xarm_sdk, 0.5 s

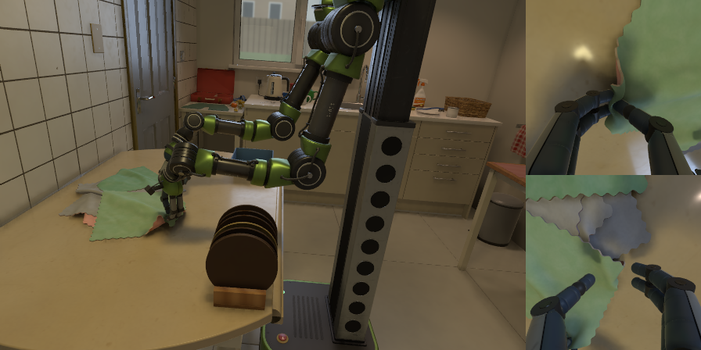R 614 -7 849, 3 4 -100, -67 -74 -5, 50, tips 0 -34 146, 12 33 147, -12 33 147. L 561 217 828, 8 -7 -99, 73 -68 11, 0, tips 0 7 143, 12 -8 145, -12 -8 145. Base. Camera 241 1119 1342, 3 -93 -36, -100 -6 6
right.set_servo_cartesian([614.1, -6.7, 849.2, -177.2, -0.1, -42.4])
right.set_gripper_position(339)
right.move_thumb(0.0, -34.5, 145.5)
right.move_index(11.5, 33.0, 146.7)
right.move_middle(-11.5, 32.8, 146.6)
left.set_servo_cartesian([560.7, 216.6, 828.5, 173.7, -0.1, 47.0])
left.set_gripper_position(0)
left.move_thumb(0.0, 6.9, 143.3)
left.move_index(11.5, -7.8, 145.0)
left.move_middle(-11.5, -7.8, 145.3)
base.move(0.0, 0.0, 0.0)

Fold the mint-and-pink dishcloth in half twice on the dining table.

right.set_servo_cartesian([557.8, -2.6, 852.1, -179.4, 0.2, -40.4])
right.set_gripper_position(344)
right.move_thumb(0.0, -34.7, 145.2)
right.move_index(11.5, 34.0, 146.7)
right.move_middle(-11.5, 33.0, 146.5)
left.set_servo_cartesian([510.0, 226.2, 828.1, 173.9, 0.0, 47.0])
left.move_thumb(0.0, -0.7, 140.0)
left.move_index(11.5, -0.9, 142.1)
left.move_middle(-11.5, -1.4, 142.7)
base.move(0.1, 0.0, 0.0)
